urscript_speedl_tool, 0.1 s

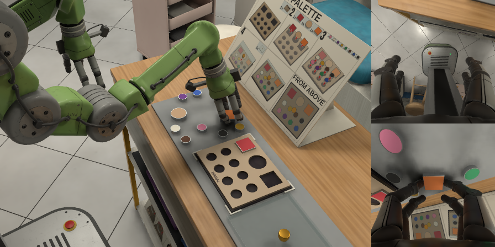R 118 773 857, 34 94 0, 0 0 100, 38, tips 18 -25 147, 18 28 147, -18 25 146, -18 -25 146. L -283 693 905, 0 100 0, 55 0 -84, 126, tips 18 74 147, 18 -74 147, -18 -74 147, -18 74 147. Base. Camera 803, -1 69 72, 100 2 0

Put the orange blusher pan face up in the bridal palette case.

speedl(in_tool([-0.006, -0.001, -0.018, 0.00, 0.00, 0.00]), a=5) # right
rq_move(210) # right
set_thumb([0.000, 0.000, 0.000]) # right
set_index([0.000, 0.000, 0.000]) # right
set_middle([0.000, 0.000, 0.000]) # right
set_ring([0.000, 0.000, 0.000]) # right
speedl(in_tool([0.000, 0.000, 0.000, 0.00, 0.00, 0.00]), a=5) # left
rq_move(0) # left
set_thumb([0.000, 0.000, 0.000]) # left
set_index([0.000, 0.000, 0.000]) # left
set_middle([0.000, 0.000, 0.000]) # left
set_ring([0.000, 0.000, 0.000]) # left
set_base([0.000, 0.000, 0.00])
